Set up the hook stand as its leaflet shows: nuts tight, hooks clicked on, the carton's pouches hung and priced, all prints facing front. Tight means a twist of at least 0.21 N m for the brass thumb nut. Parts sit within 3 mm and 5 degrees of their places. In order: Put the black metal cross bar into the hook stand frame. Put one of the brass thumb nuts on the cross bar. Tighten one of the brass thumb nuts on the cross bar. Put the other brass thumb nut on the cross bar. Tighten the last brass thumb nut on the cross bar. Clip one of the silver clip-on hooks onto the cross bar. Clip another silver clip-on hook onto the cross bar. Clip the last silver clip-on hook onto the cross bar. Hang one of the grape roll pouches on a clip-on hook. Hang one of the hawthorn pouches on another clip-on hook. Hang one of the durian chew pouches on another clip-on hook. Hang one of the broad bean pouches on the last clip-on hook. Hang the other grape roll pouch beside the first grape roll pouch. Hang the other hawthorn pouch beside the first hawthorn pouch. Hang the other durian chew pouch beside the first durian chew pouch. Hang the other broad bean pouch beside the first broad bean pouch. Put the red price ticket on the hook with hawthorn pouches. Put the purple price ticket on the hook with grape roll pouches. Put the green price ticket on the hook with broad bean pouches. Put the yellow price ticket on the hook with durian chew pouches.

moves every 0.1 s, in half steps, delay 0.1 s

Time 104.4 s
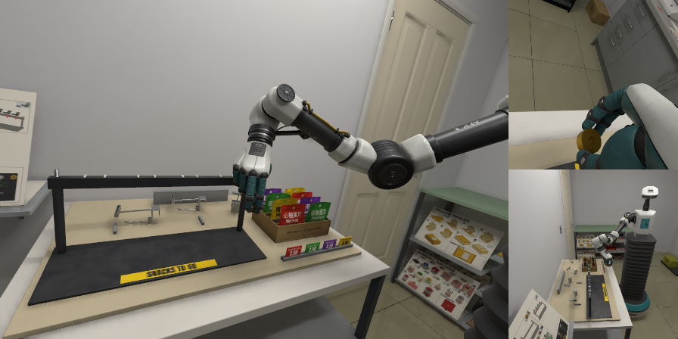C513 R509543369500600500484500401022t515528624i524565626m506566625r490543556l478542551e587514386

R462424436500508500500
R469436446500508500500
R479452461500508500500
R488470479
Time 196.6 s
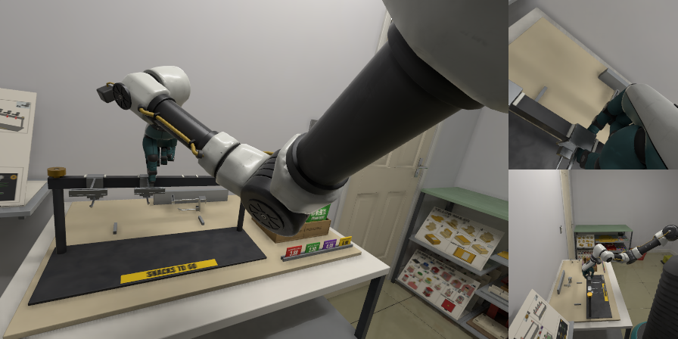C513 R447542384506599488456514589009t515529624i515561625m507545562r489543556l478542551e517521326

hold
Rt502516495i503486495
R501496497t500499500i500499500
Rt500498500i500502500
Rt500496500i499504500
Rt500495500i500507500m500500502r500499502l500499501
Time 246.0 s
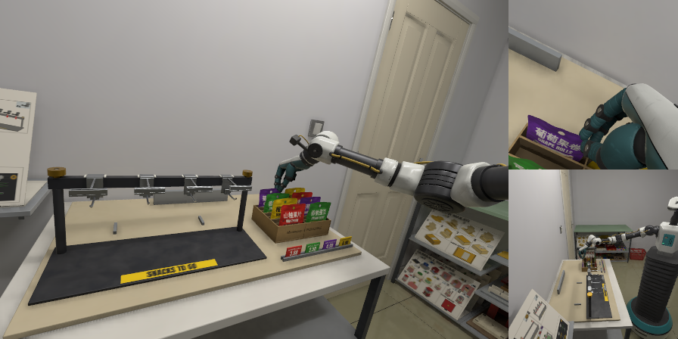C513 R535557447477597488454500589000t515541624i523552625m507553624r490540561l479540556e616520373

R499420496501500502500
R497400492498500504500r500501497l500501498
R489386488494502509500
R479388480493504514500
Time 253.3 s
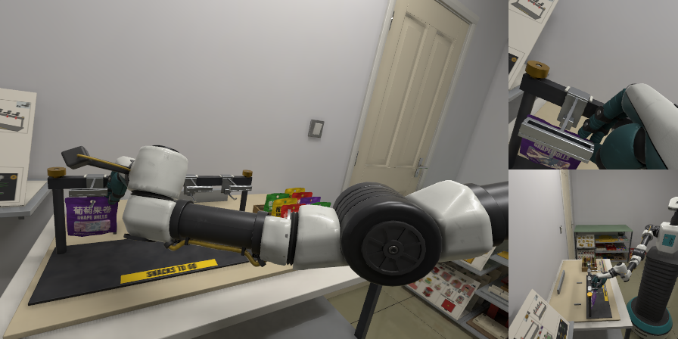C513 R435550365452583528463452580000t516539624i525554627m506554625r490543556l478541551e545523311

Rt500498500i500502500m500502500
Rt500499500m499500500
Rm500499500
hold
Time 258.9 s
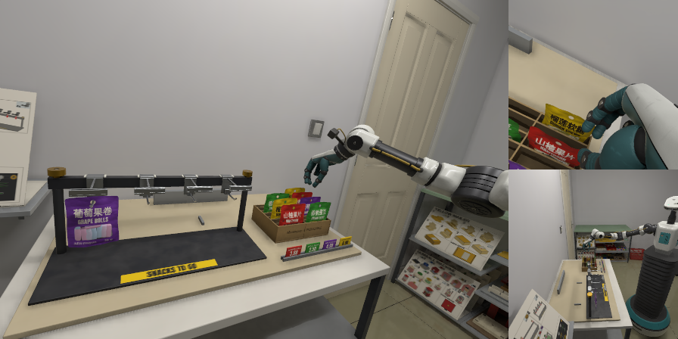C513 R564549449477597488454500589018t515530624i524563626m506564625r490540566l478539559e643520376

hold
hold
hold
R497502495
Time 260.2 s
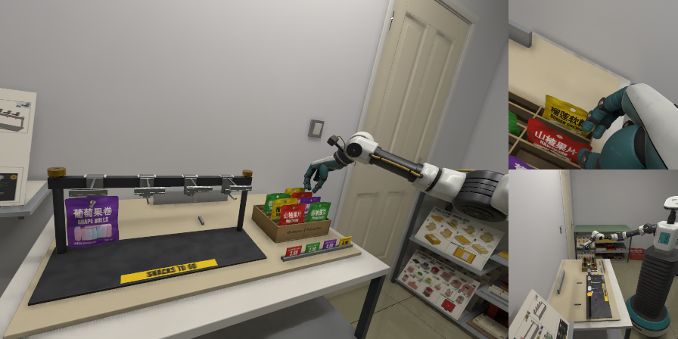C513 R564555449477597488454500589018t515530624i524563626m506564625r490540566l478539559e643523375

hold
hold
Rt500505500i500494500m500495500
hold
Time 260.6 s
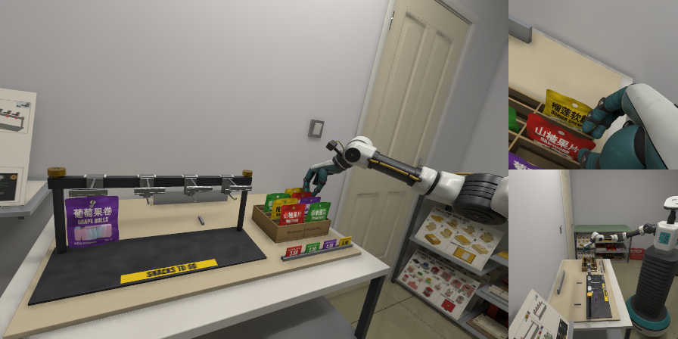C513 R564558449477597488454500589018t515530624i524563626m506563625r490540566l478539559e643524375

Ri500494500m500495500
Rt500504500i500494499m500495500
Rt500504500i500494500m500495500
Rt500504500i500494500m500495500
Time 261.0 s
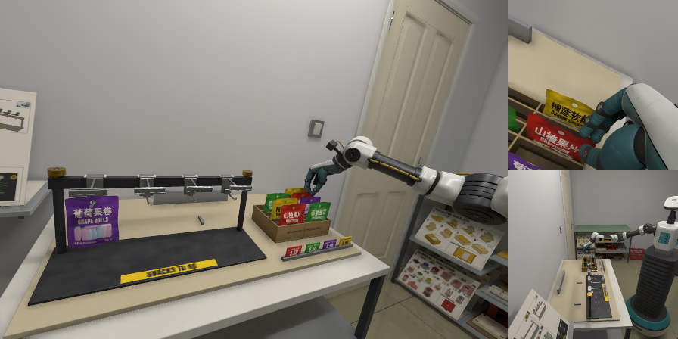C513 R564558449477597488454500589006t515536624i524556626m506557625r490540566l478539559e643524375

Rt500504500m500495500
Rt500502499m500499499
Rt501509497i498495498m500497498r500500498l501500499
Rt502515494i498492497m499495497r500500497l501500497
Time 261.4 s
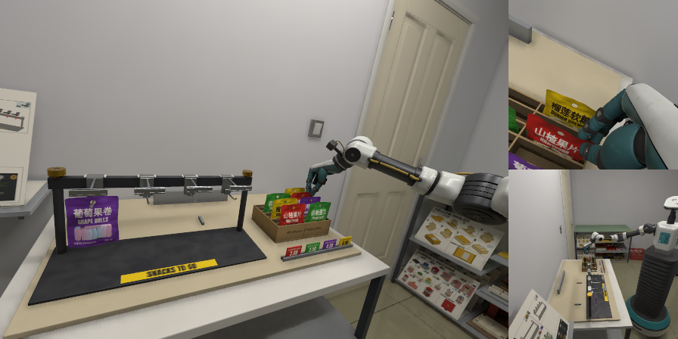C513 R564558449477597488454500589000t515538625i524552626m506553625r490540566l478539559e643524375

Rt502517493i498492496m499493496r500500497
Ri498491496m499493496r500500497l501500497
Rt502516494r500500497
Rm500493497r500500497l500500498
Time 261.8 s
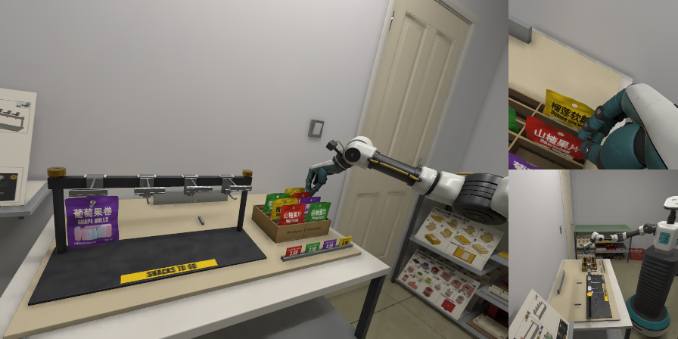C513 R564558449477597488454500589000t515540624i525551625m506552624r490540562l479539556e643524375

Rr500500497l500500498
hold
R501486497r500501497l500501498
R501466497
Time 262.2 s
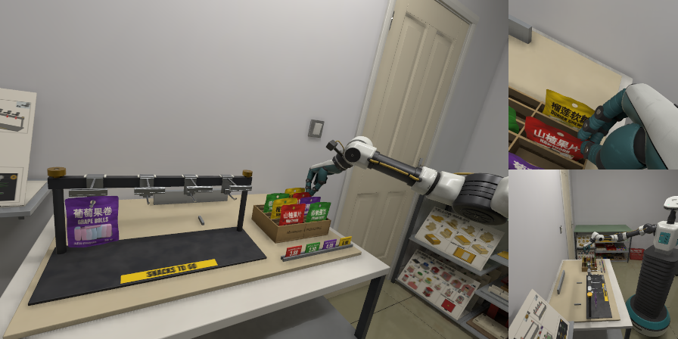C513 R564558449477597488454500589000t515540624i525551625m507552625r490540559l479539554e643524375

R501438497
R501412494r500501499l500501499
R499394496499494506500
R494384494496484512500
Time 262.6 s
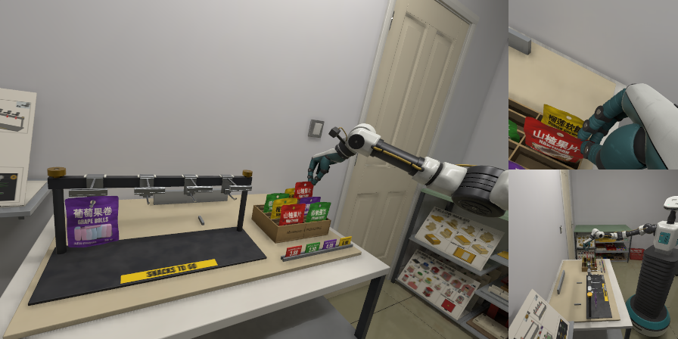C513 R564545449477597488454500589000t515540624i525551625m507552625r490541557l478541552e643520377

R489382495492476517500r499501499l500501499
R486384493491474518500
R481386486489472519500
R476388478490470521500
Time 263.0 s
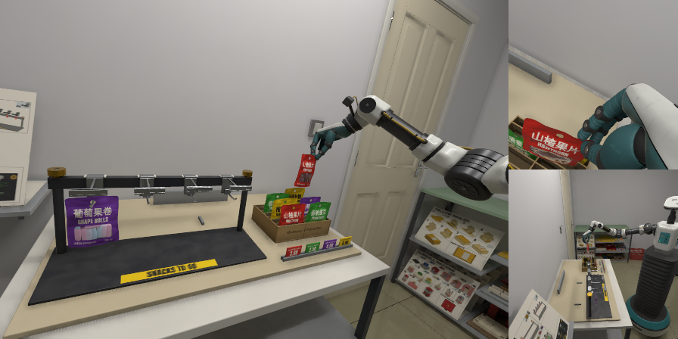C513 R561522448468592479441498580000t515540624i525551625m507552625r490542556l478542551e639511380

R468390471488470522500
R463396462488470522500
R454406449488470522500
R447418439490470521500
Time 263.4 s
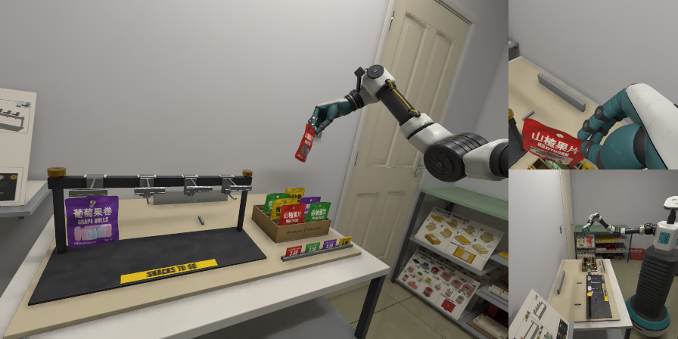C513 R554500442461585464425494566000t515540624i525551625m507552625r490542556l478542551e624503381

R441436429491472518500
R437452420492474517500
R432470413494478516500
R431486411494482513500
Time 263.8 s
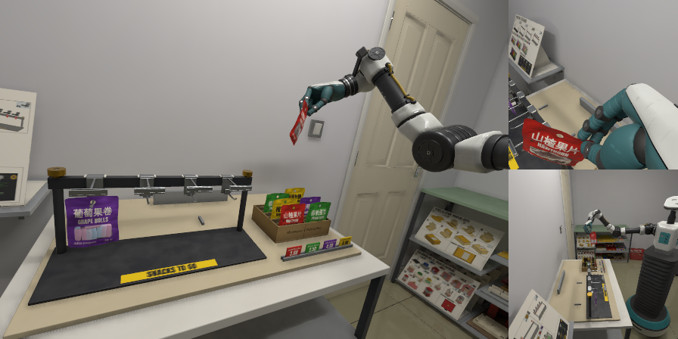C513 R541488427459577451415487551000t515540624i525551625m507552625r490542556l478542551e614499380

R430502410495486511500t503516494r500501500
R430514407497490509500
R432522409498494508500
R433530410499496506500
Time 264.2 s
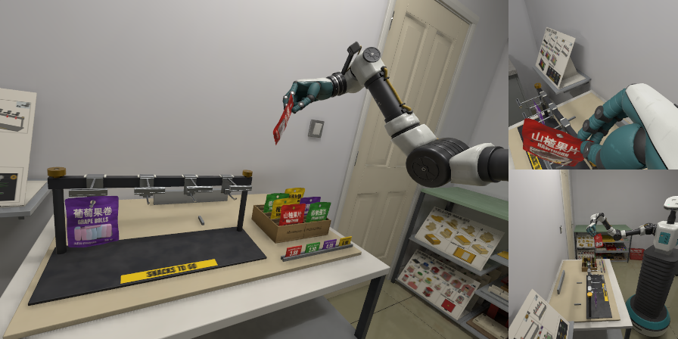C513 R527490409458573446412482544000t515540624i525551625m507552625r490543556l478542551e611507377

R433536410
R434542412501500502500
R437546417506504501500
R437550417504506499500
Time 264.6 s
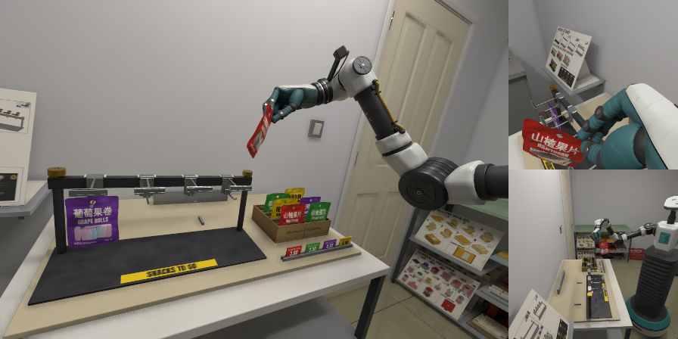C513 R513498391457572446412480543000t515540624i525551625m507552625r490543556l478542551e605519371

R437552417506510498500
R438556419508512497500
R441558422508514494500
R441562422509516492500
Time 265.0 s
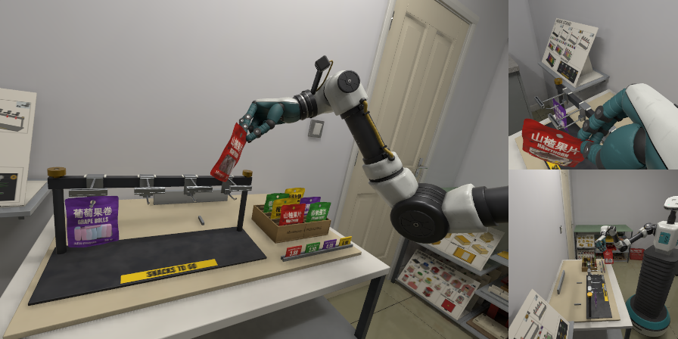C513 R500510376455575452415480548000t515540624i525551625m507552625r490543556l478542551e595532357

R440564425512520492500
R441568426514524488500
R443566432517528486500
R447562439518532483500
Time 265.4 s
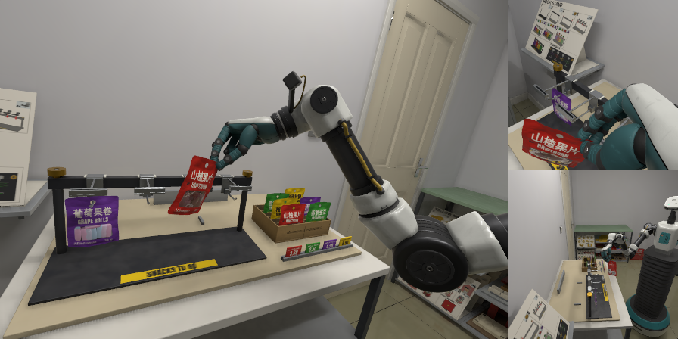C513 R487524361454582465421481559000t515540624i525551625m507552625r490543556l478542551e582541334

R454556453518532483500
R461548463519532482500
R469538475519532482500
R473532482519532482500
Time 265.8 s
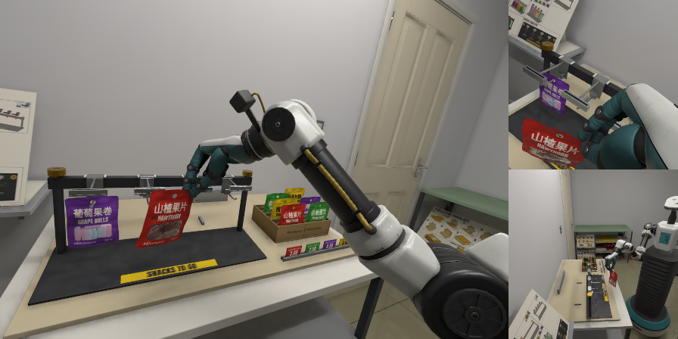C513 R478536353459590485434482573000t515540624i525551625m507552625r490543556l478542551e574541311

R477526494518530483500
R475524509516528484500
R474518529514520488500
R469510547509508496500t504516494
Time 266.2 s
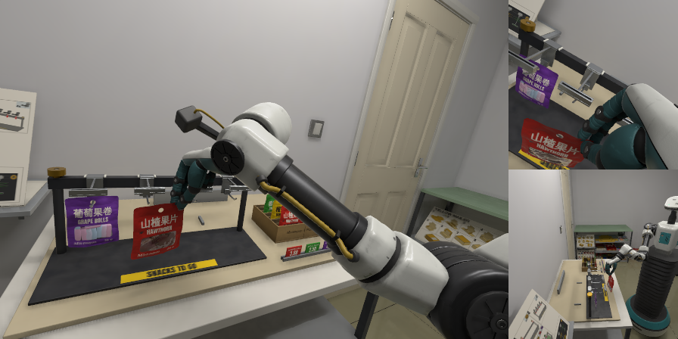C513 R474542353468595501446480582000t515540624i525551625m507553625r490543556l478542551e569536303

R470504556506496501500
R475500553502488503500
R480500538499482503500
R485500524499478503500
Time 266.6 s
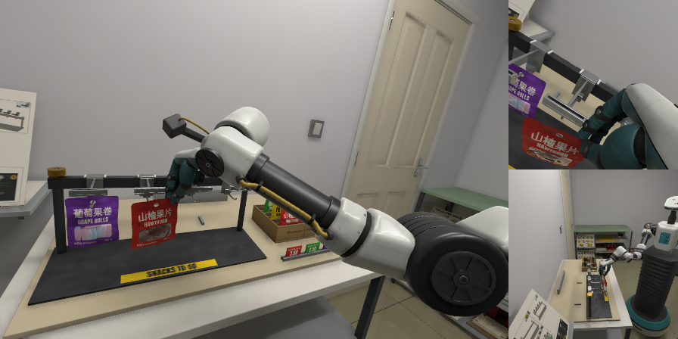C513 R467544365469595505444478580000t516540624i525551625m507552625r490543556l478542551e566530311

R485504510498480504500
R484508501498488504500
R483506497498494504500
hold
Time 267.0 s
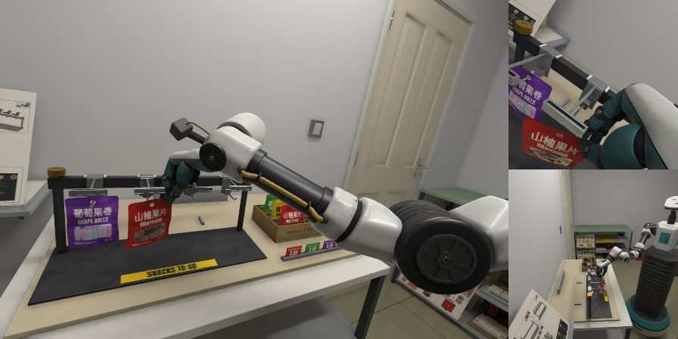C513 R463546367467594500436478573000t516540624i525551625m507552625r490543556l478542551e565528316

hold
hold
hold
R498498504500502500500
R495498511497504499500
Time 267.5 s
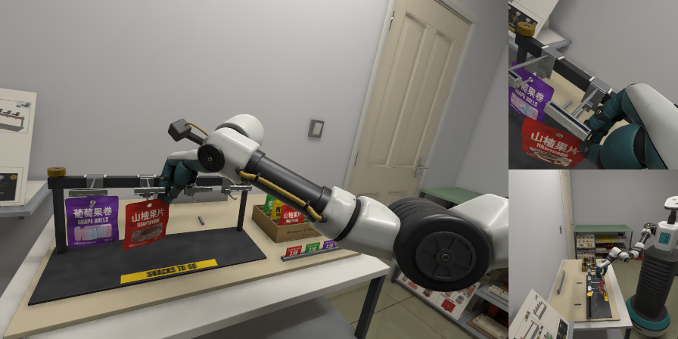C513 R463546367466594499436477573000t516540624i525551625m507552625r490543556l478542551e565527317

R494498513497506499500
R497498509497508499500
R499500506499508498500
R499500506499508498500
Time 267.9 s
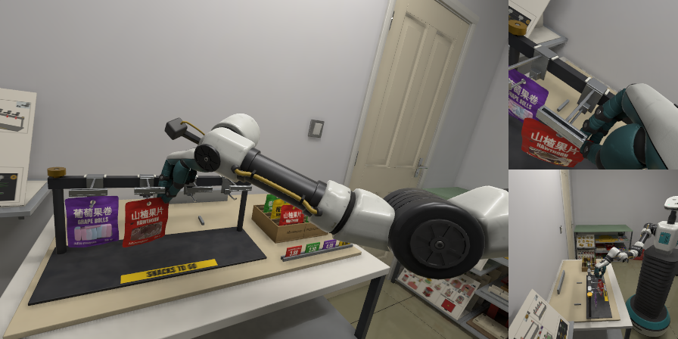C513 R461547370467594499438479576000t516540624i525551625m507552625r490543556l478542551e564524318

R496502508502508499500
R493504512504510499500
R494504509508514502500
R498498504511520505500
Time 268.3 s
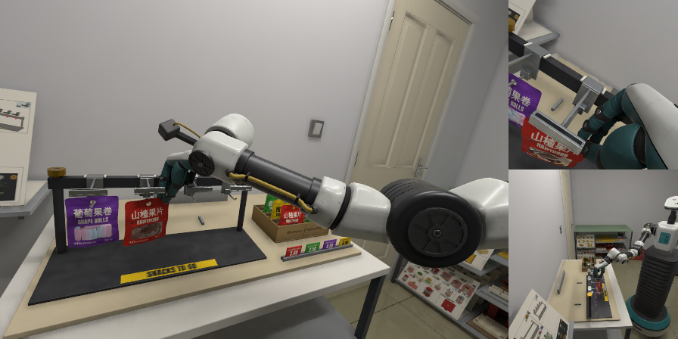C513 R460548372468595502443479579000t516540624i525551625m507552625r490543556l478542551e562521319

R502498499512524507500
R502498499513524508500
R499498503516520509500
R498498504517516511500
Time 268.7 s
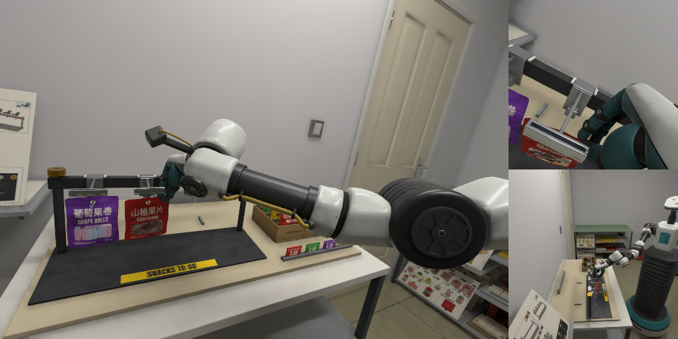C513 R460549374465593514457471585000t516540624i525551625m507552625r490543556l478542551e562520316

R497498507519510511500
R497500509522506512500
R497502509518502509500
R497502507513500506500
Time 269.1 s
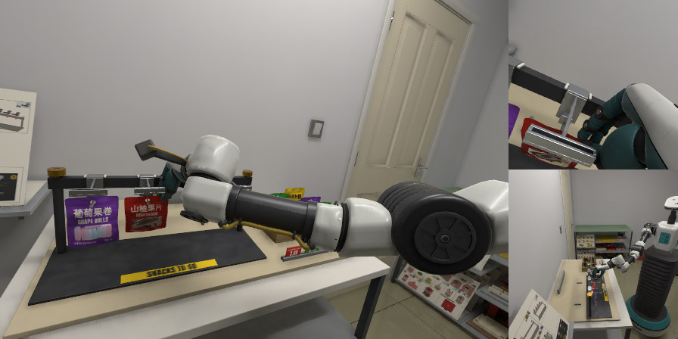C513 R458549376461587529466457584000t516540624i525551625m507553625r490543556l478542551e562522316

R500500500507500503500
hold
hold
hold
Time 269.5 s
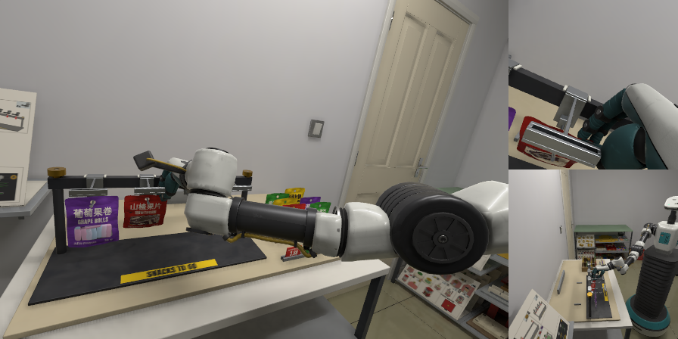C513 R458550378458584534468451581000t516540624i525551625m507553625r490543556l478542551e562522317

hold
hold
Rt502512496i497493497m499494497
Rt501504499i499498499m500498499
